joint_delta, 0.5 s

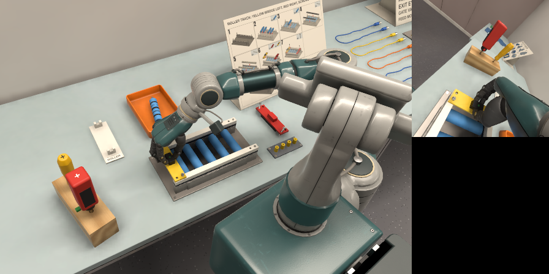R joints 87 51 -95 115 96 -48 -17, 454 -29 85, 0 2 -100, 21 98 2, 13, tips 15 30 124, 24 58 126, 6 59 125, -10 43 56, -22 42 51. Torso joints 683. Base. Camera -61 294 865, 50 -43 -75, -61 -79 6

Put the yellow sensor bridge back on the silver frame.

R500501500502499499502509t500495500i500505500m500505500r500500500l501500500 B500500500
